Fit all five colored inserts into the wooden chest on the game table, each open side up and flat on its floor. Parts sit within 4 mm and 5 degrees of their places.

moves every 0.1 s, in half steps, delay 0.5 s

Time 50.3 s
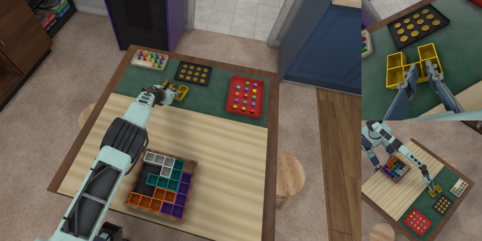C560 R498718413537569562586500449022e469617299

hold
R500496500
R500478500
R500454500
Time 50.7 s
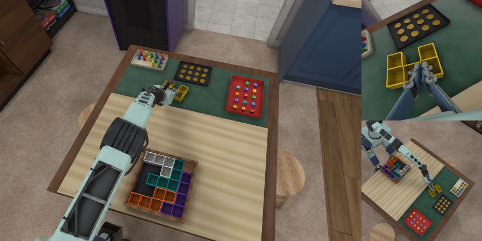C560 R497718413537569562586500449003e469617299

R499430496
R497412488500502500500
R489420462500512500500
R479440433500522500500e486416475
R471468413498528501500
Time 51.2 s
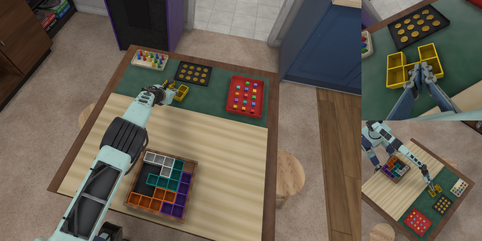C560 R498715413537569562586500449002e469613298

R469492401498532501500
R468504395498534501500
R470504394498536501500
R470502394498536501500e474468489
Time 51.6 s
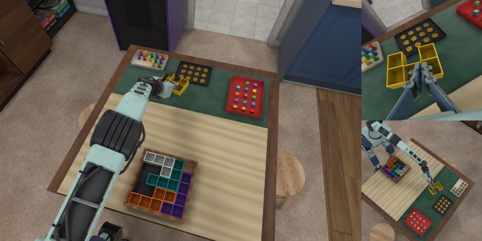C560 R496698407541569560583501444002e468595293

R468502395498536501500e476474490
R467504393498536501500e473476493
R468504395498536499500e474480495
R468504395498536499500
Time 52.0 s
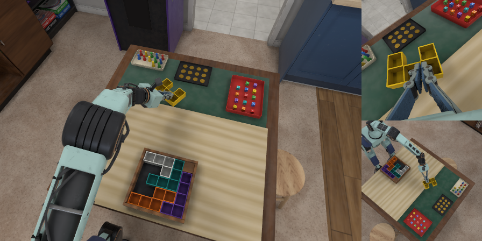C560 R490695389551569551570501429002e463586290

R468502395498536501500
R467502393498534501500
R468502395498534501500
R467502393498536501500e485492498
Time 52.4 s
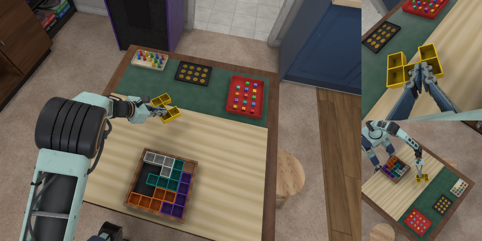C560 R483695366563569537550501413002e457578288

R468502395498536499500e487494499
R467502393498536499500e487494498
R465504393498536501500
R465506393498536501500
